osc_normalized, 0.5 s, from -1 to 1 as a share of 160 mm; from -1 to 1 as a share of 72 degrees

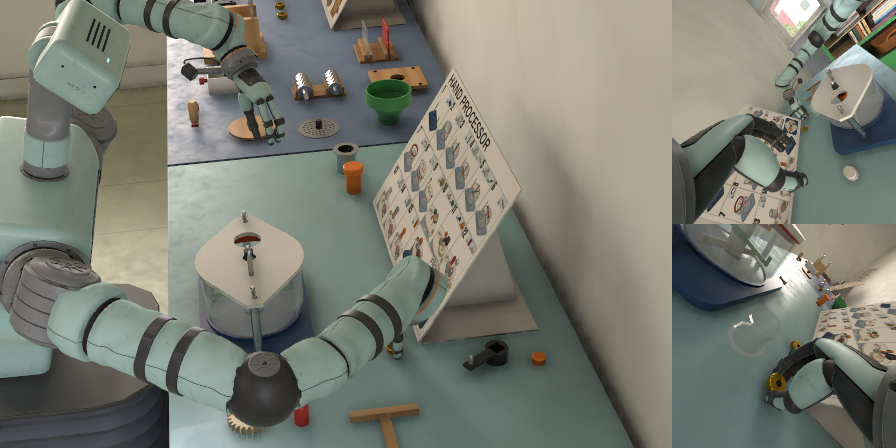R 571 -121 14, 1 0 -100, -1 100 0, 20, tips 13 20 104, 20 53 105, 5 54 105. L 414 236 207, 13 -22 -97, -49 84 -25, 40, tips 13 -13 105, 20 -66 106, 5 -66 106. Base. Camera 349 -1395 1082, 9 83 -55, 99 -13 -4

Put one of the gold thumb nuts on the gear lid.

[-0.013, 0.008, 0.380, 0.000, 0.000, 0.000, 0.87, 0.000, 0.000, 0.000, 0.000, 0.000, 0.000, 0.000, 0.000, 0.000, 0.000, 0.000, 0.000, 0.000, 0.000, 0.000, -0.01, 0.000, 0.000, 0.000, 0.000, 0.000, 0.000, 0.000, 0.000, 0.000, 0.000, 0.000, 0.000]
